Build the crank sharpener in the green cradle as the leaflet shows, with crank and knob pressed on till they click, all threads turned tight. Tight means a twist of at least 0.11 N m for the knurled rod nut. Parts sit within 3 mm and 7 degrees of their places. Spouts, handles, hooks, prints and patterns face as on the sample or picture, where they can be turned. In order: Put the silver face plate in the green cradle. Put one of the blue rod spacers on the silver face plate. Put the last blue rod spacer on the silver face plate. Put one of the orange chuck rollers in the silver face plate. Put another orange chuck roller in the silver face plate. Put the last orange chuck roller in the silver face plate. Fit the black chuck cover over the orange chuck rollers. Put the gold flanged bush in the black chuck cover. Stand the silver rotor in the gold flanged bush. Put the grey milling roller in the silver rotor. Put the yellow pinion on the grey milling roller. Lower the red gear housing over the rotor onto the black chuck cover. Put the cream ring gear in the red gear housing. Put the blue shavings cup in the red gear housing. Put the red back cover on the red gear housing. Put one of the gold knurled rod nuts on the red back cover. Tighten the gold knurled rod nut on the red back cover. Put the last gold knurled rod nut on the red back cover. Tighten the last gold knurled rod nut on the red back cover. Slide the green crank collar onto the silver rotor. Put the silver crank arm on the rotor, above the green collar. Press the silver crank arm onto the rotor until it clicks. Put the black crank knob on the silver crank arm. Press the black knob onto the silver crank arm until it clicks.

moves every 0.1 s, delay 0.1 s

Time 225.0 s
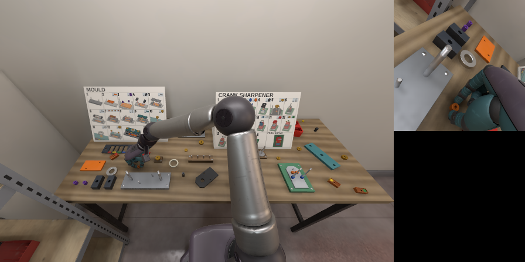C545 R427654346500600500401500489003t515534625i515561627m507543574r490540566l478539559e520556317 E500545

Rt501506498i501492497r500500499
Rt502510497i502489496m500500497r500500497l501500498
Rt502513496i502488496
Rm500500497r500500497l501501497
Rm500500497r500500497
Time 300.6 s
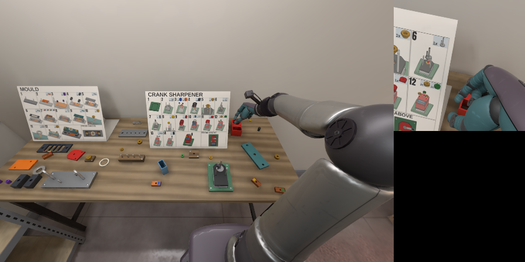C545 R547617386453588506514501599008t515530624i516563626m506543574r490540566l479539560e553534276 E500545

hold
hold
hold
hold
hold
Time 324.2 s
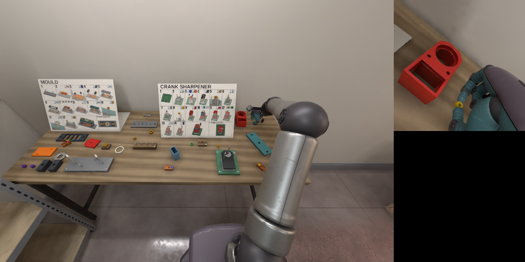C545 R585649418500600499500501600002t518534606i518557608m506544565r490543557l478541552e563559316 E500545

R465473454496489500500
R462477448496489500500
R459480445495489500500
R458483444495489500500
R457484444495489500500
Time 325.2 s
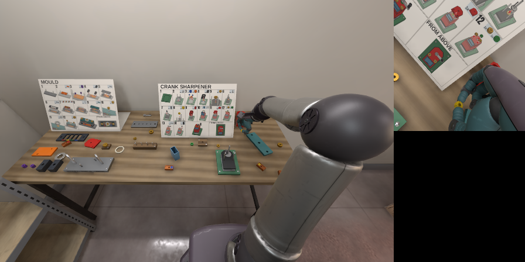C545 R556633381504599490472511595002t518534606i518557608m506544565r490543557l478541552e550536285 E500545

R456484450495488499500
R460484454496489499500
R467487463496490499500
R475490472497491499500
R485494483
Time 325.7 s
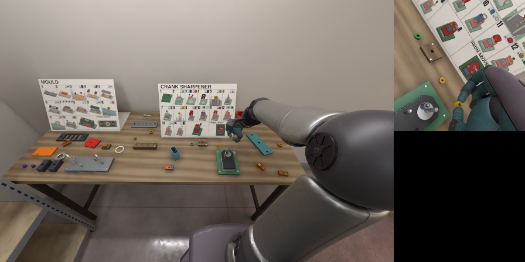C545 R539627362507599485458517589002t518534606i518557608m506544565r490543557l478541552e541531269 E500545

hold
hold
hold
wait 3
R501499500
R502500500t500502499i501495497
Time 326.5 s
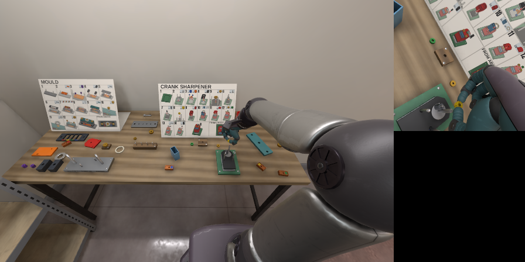C545 R535626358509598483454519587002t518534606i518557608m506544565r490543557l478541552e539531266 E500545

hold
hold
hold
hold
R498506498499499500500
R496513497499498500500
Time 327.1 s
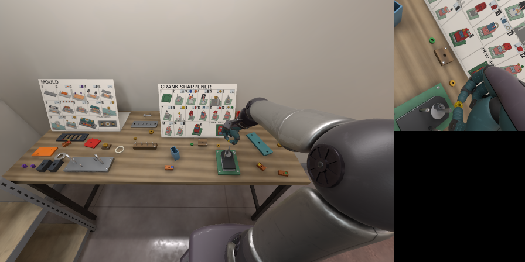C545 R536626358509598483454519587002t518534606i519557607m506544565r490543557l478541552e539531266 E500545

R496522497
R498526498499498500500
R499526498
R500523499
R500515499
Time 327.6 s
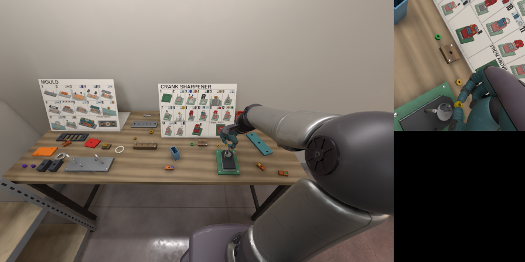C545 R534634358509598482452520585002t518534606i519557607m506544565r490543557l478541552e541531270 E500545

hold
hold
hold
hold
R500500499501500499500
R500501499
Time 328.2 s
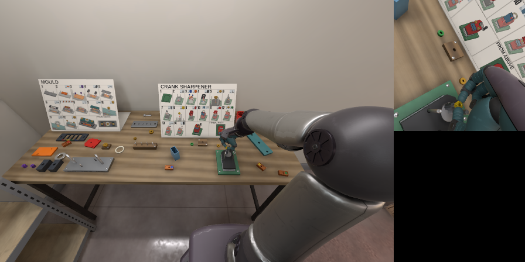C545 R534638357509598482452520585002t518534606i519557607m506544565r490543557l478541552e542532272 E500545

R500502499
R500502499500500499500
R501502499
R501503499
R501504499
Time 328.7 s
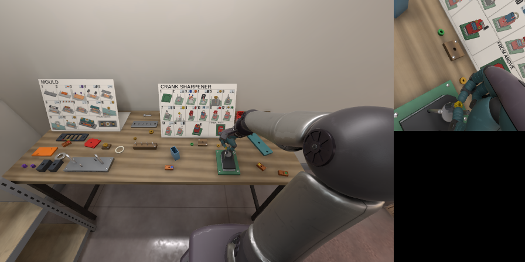C545 R534638357510598483452520585002t518534606i519557607m506544565r490543557l478541552e542532272 E500545

R501505499
R500505499
hold
hold
hold
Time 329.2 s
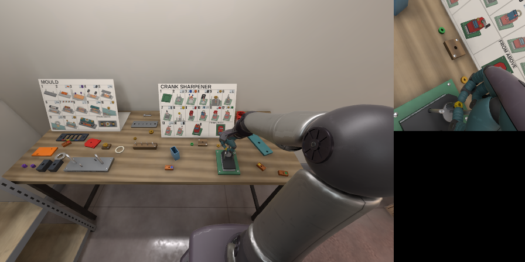C545 R534640357511598482452520585002t518534606i519557607m506544565r490543557l478541552e542532273 E500545

hold
hold
Ri501497498
Rt500501500i500499500
Rt500499500i500501500
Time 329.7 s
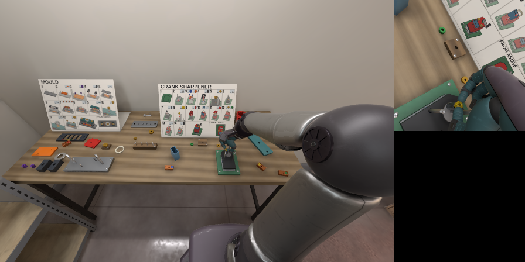C545 R534640357511598482452521585002t518534606i519557607m506544564r490543557l478541552e542532274 E500545

Rt500496501i499503500
Rt500495500i500504499
hold
Rt500500499i500502500
hold
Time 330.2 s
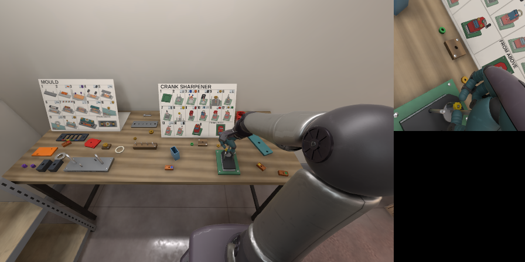C545 R534640357511598482452521585009t518529606i518561607m506544565r490543557l478541552e542532274 E500545

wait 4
R501498499
R501489499
R501480499
R501474499i500501500m500499504r500498503l500498502
R500474499m500500506r500498504l501497503
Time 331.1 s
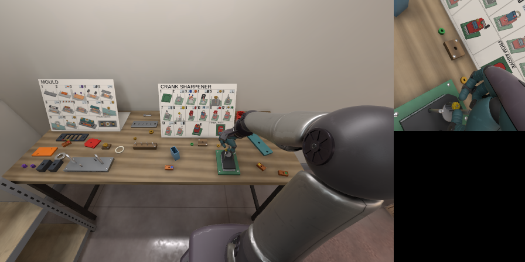C545 R534638357511598482452521585008t518530606i518562607m506544565r490543557l478541552e542532272 E500545

R500481499m500500506r500499503l500499505
Ri500501500m500500505r501498503
Rm500500504r500498503l500500502
Rr500499503l501500502
R501499500
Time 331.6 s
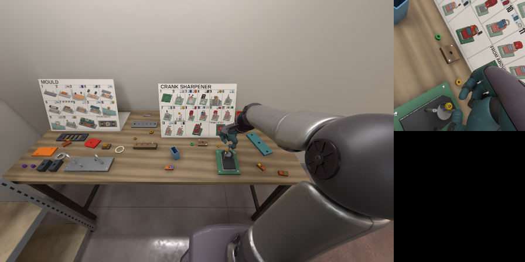C545 R534631357511598482452521585008t518530606i518563607m506544573r490539562l478539557e540531268 E500545

Rr500501502l501500502
Rt500500501i499500501
Rt500497505i499504507m500500505l500500501
Rt500486514i498517515m499502520
Rt501471517i500530516m498522542
Rt500464511i506535508m499554544r500500501
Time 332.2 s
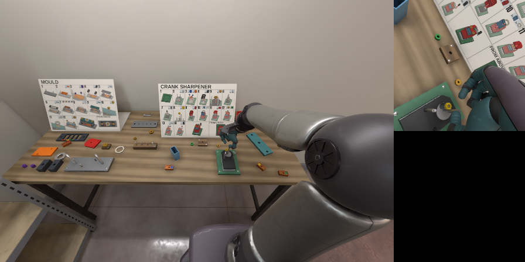C545 R534631357511598482452521585016t518526612i517570616m506543581r490540565l479539559e540531268 E500545

Rt499472503i506521502m501554528
Rt497486499i506510499m502540508
Rt497495499i503503499m501517500
hold
Rt499499500
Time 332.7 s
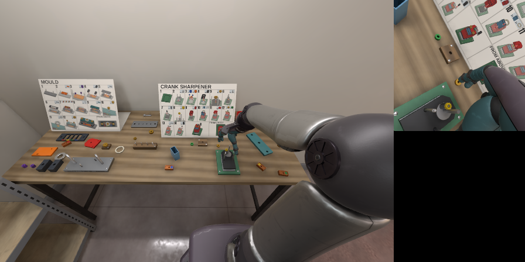C545 R534631357511598482452521585096t516489623i523604625m506604626r490540566l479539559e540531268 E500545

Ri500501500m500501500
hold
R501498500t500505501i500492501m500494500
R507491505502497499500t500511501i500486501m500488500
R515484513503493499500t500508501i500493501m500488500
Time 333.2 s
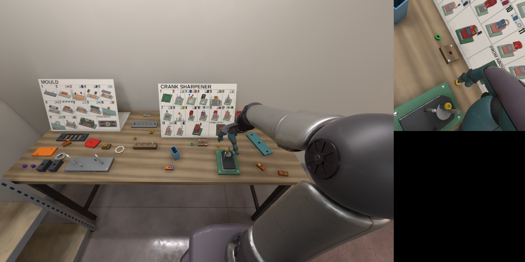C545 R534631357511598482452521585096t515491624i524600625m506603625r490540566l479539559e540531268 E500545

R527479525505488498500t500506500i500495500m500495500
R538479535505485498500t500501500i500499500
R546481544506484497500t500506501i500496500m500499500r500501499l500500499
R549485550507484498500t500501500i500501500m501500500r500501500l501500500
R549489553507484498500t500505500i500499500m500498500r500500499
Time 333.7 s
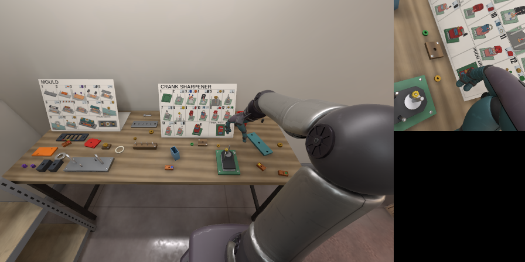C545 R547624369516598491439517577078t515501625i524592626m506594625r490540566l478539559e544532274 E500545

R548493556507484498500t500506500i500497500m500497500r500500497l500500497
R545496558507483498500t500499500i500501500m499500500r500500501l500500501
R542499560508482498500t500498500i500501500m500499500l500500501
R537502562509481499500i500501500r500500502
R534505564509481500500
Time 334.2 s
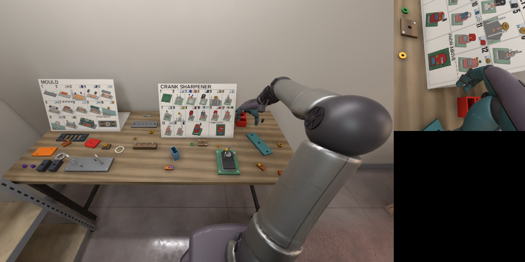C545 R565622392519598504423512563076t515502625i524593626m506592625r490540566l479539559e557540292 E500545

R528509566509480500500
R522513567510479500500
R513518567510478501500
R506523564511478501500m500501500
R500530555510478502500
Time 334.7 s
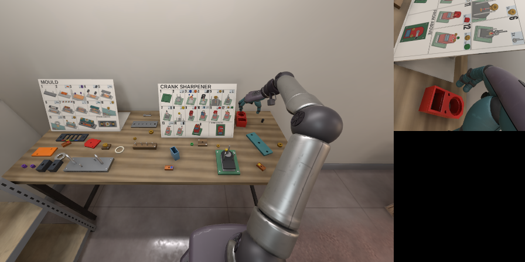C545 R574626419515597520408505540075t515502625i524592626m506592625r490540566l479539560e570561314 E500545

R495535545510479502500
R495535529508483502500
R496531516506488501500
R498520506
hold
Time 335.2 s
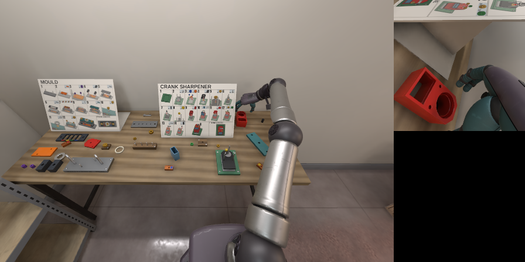C545 R573639434506594533401500517076t515502625i524592626m506593625r490540566l479539560e571589331 E500545

R499503500
hold
hold
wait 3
R499499498
hold
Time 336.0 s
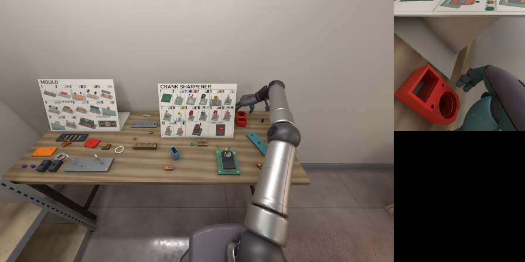C545 R572641434506594534401500516076t515502625i524592626m506593625r490540566l479539560e571591332 E500545

hold
hold
hold
R496507495
R494514491
R493519491
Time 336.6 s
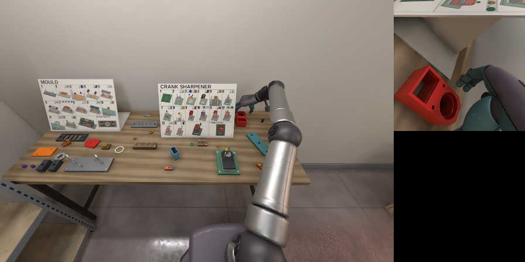C545 R572642434506594534401500516076t515502625i524592626m506593625r490540566l479539560e572590332 E500545

R496519493
R498513496
R499508498
hold
hold
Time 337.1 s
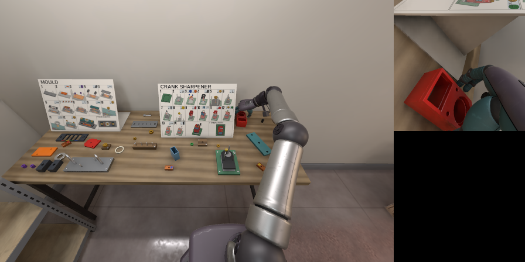C545 R570648432506594534401500516076t515502625i524592626m506593625r490540566l479539560e574587329 E500545

hold
hold
Rt500504500i500496500m500495500
R500499499
R501499499i500496500m500495500
Rt500504500i500496500m500495500
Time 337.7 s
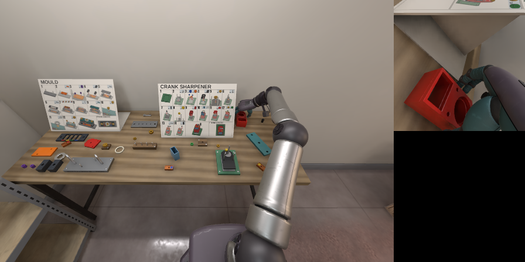C545 R570648432506594534401500516069t515505625i524589626m506588625r490540566l479539560e574587329 E500545

Ri500496500m500495500
Rt500504500i500496500m500495500
Rt500504500i500496500m500495500
Ri500495500m500495500
Rt500504500i500495500m500495500
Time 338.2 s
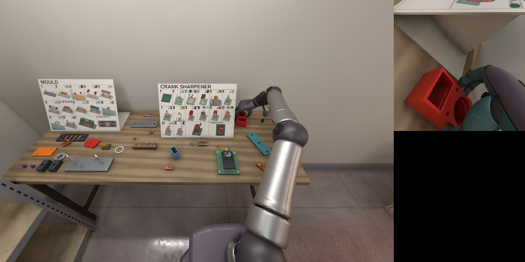C545 R571648432506594534401500516057t515510625i524583626m506581626r490540566l479539560e574587329 E500545

Rt500499500i500495500m500500499
Rt500503500i500499500m500498500
Rt500512499i499496500m500494499r500500498l500500498
Rt501522497i499492499m500490498r500500497
Rt501523497i499490499m500490498r500500497l501500497
Rt501523496i499488498m500487497r500500497
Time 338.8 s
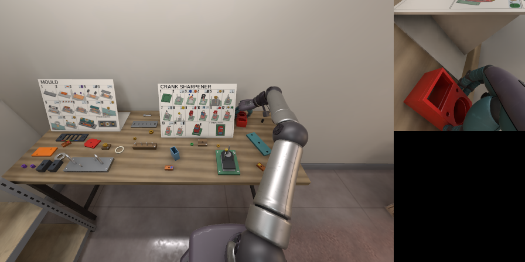C545 R571648432506594534401500516053t515512624i524580626m506579625r490540563l479539557e574587329 E500545

Rr500500497l501501498
Rr500500497l500500498
Rr500500497l500500498
hold
Rr500501497l500501498
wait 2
R499496499r499501499l500501498
R500485498
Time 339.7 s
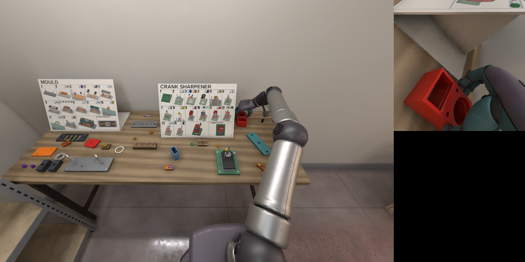C545 R571648432506594534401500516053t515511624i523579625m506579625r490541557l479541553e574587329 E500545

R500471497500499501500
R500452493r500501499
R500439487
R500430480500500500500
R500429472
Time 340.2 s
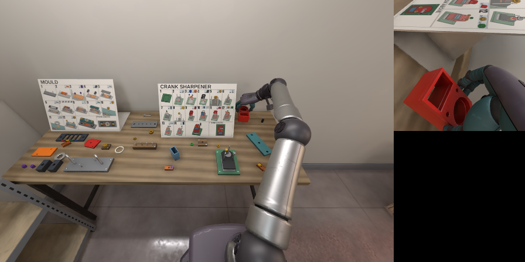C545 R571634430504594534401499515053t515511624i523579625m506579625r490542556l478541551e573583328 E500545

R498432463
R496437454499501500500
R493445445500502500500
R491453439
R488463433500502500500
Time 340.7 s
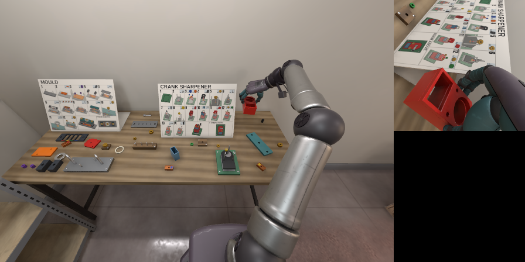C545 R569609415505594534401500516053t515511624i523579625m506579625r490542556l478541551e573562314 E500545

R486471429
R482479426499501500500
R480486425
R476493426
R473499427499499500500
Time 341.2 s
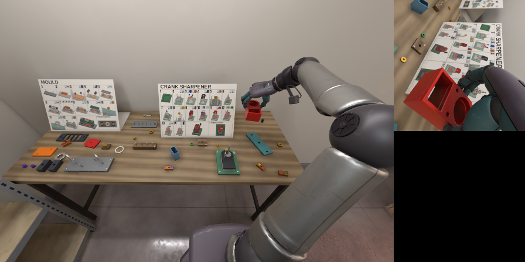C545 R563599388506594534402500518053t515511624i523579625m506579625r490542556l478541551e566541287 E500545

R468505429499497500500
R464511432499495500500
R458519438499492500500
R454526447500490501500
R455536461500490501500
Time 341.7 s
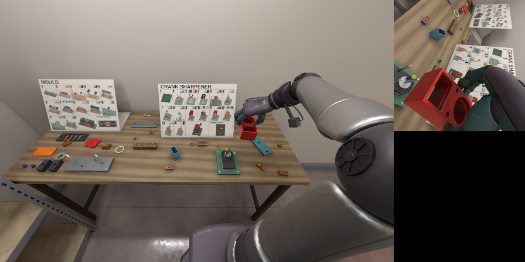C545 R550602362505594534401500513053t515511624i523579625m506579625r490542556l478541551e548531266 E500545

R460544475500491501500
R472544486499493500500
R483538494
R492525497
R497512498500499500500
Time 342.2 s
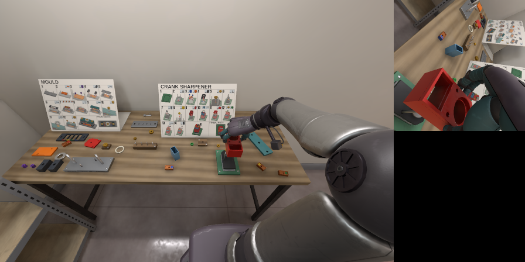C545 R537618354501594534400500502053t515511624i523579625m506579625r490542556l478541551e542530262 E500545

R499504499
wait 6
R501499500
hold
hold
hold
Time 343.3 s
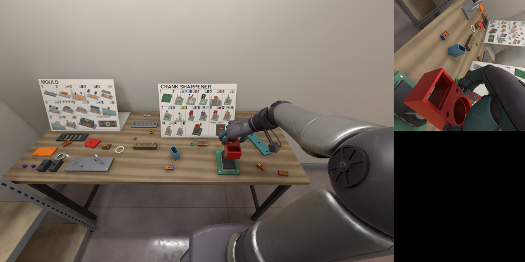C545 R536620354501594534400500502053t515511624i523579625m506579625r490542556l478541551e544531264 E500545

hold
R500501499500499500500
R499503499
R499505499
R500506499500499500500
R500506499
R500506499
